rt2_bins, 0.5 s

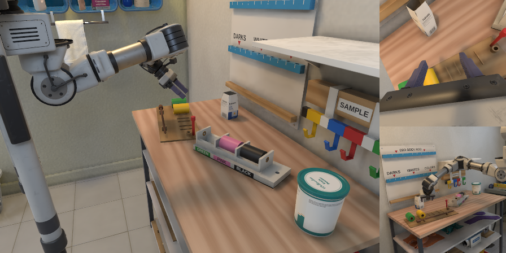R 793 146 934, 49 -52 -70, -73 -68 0, 71. Base. Camera 75 -785 1307, 57 71 -42, 77 -63 -3

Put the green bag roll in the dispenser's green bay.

0 151 214 117 127 127 168 78 128 128 128
